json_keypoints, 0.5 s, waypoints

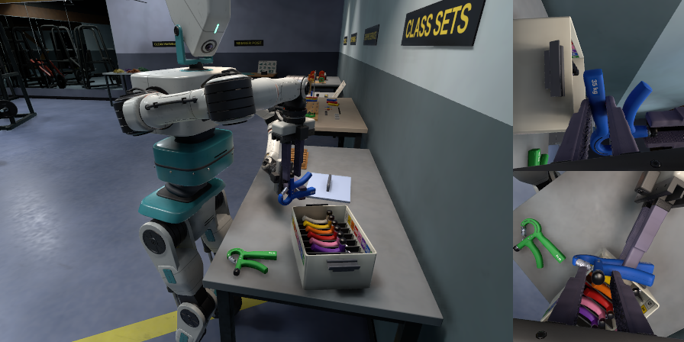R 385 6 243, 0 0 -100, 49 87 0, 34. L 406 58 157, 70 -71 3, 5 9 99, 21. Base. Camera 616 -768 606, -38 83 -40, 91 41 -1
{"right": {"points": [385.5, 5.2, 363.2, 372.0, -18.1, 243.1, 398.8, 29.2, 243.2]}, "left": {"points": [321.4, 143.1, 154.0, 406.7, 59.5, 177.6, 404.5, 55.8, 136.6]}, "base": [0.0, 0.0, 0.000]}

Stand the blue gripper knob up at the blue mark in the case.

{"right": {"points": [385.2, 4.6, 353.2, 371.9, -18.0, 233.0, 398.8, 29.2, 233.4]}, "left": {"points": [320.7, 143.1, 154.4, 405.4, 58.6, 167.6, 404.4, 56.8, 147.7]}, "base": [-0.3, 0.0, 0.000]}
